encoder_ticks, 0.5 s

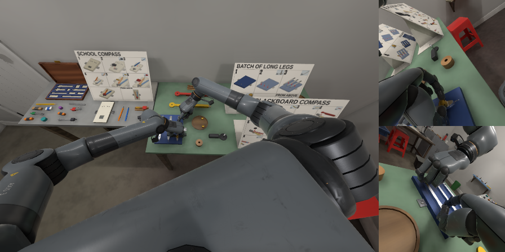R joints 28 41 -37 76 96 -72 -85, 516 -181 20, -2 15 -99, -13 98 15, 0, tips 35 77 94, 30 110 121, 6 40 65, -13 38 59. L joints 52 30 -84 96 77 -40 -35, 411 -84 22, 1 1 -100, 23 97 1, 3, tips 17 -31 107, 25 -57 109, 6 -44 65, -13 -42 58. Torso joints 740. Base. Head -24 61. Camera 109 -26 696, 44 -19 -88, -40 -92 0
2364,2509,1632,2914,3139,1231,1080,0,35,77,94,30,110,121,6,40,65,-13,38,59,2643,2393,1087,3135,2923,1587,1647,3,17,-31,107,25,-57,109,6,-44,65,-13,-42,58,740,0,0,2048,1779,2747

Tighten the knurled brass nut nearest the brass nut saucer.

2364,2509,1628,2914,3131,1234,1082,0,35,77,94,30,106,122,6,40,65,-13,38,59,2708,2255,1127,2926,3190,1314,1111,0,18,-37,105,25,-50,105,6,-45,64,-13,-42,57,740,0,0,2048,1779,2747
